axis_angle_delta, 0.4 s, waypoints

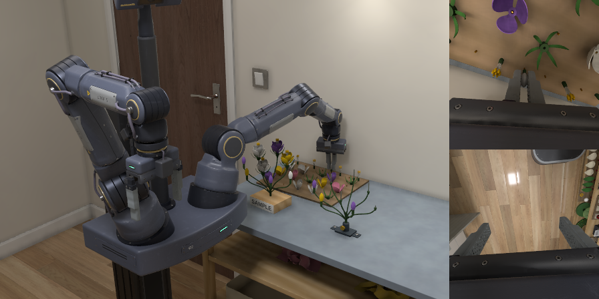R 358 -336 416, 0 0 -100, 0 100 0, 110. L 80 821 42, -4 13 -99, -95 -31 0, 10. Base. Camera 1239 -1063 973, -63 68 -36, 74 67 -4

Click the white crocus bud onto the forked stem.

right position: 0.0 -0.1 0.0; rotation: 0.85 -0.52 -0.01 0.1
left position: 2.8 -2.4 6.4; rotation: 0.34 -0.14 -0.93 0.1; gripper: 0.7
base: 0.0 0.0 0.0
